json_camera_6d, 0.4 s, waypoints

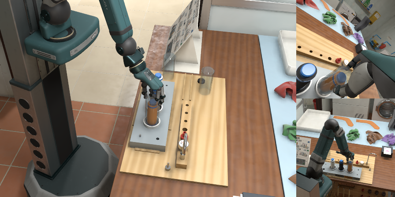R 17 3 1385, -3 75 66, 83 39 -40, 33, tips 16 16 124, 14 82 125, 6 45 69. Base. Camera 1096, 3 -75 -66
{"arm": {"position": [0.017, 0.003, 1.385], "rotation": [0.561, -0.534, 0.633, 0.827, 0.390, -0.404], "gripper": 0.033, "thumb": [0.016, 0.016, 0.124], "index": [0.014, 0.082, 0.125], "middle": [0.006, 0.045, 0.069]}, "base": [0.000, 0.000, 0.000]}

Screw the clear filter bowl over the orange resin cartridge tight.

{"arm": {"position": [0.017, 0.001, 1.384], "rotation": [0.569, -0.536, 0.624, 0.822, 0.394, -0.411], "gripper": 0.039, "thumb": [0.007, 0.012, 0.124], "index": [0.023, 0.086, 0.126], "middle": [0.006, 0.045, 0.069]}, "base": [0.000, 0.000, 0.001]}
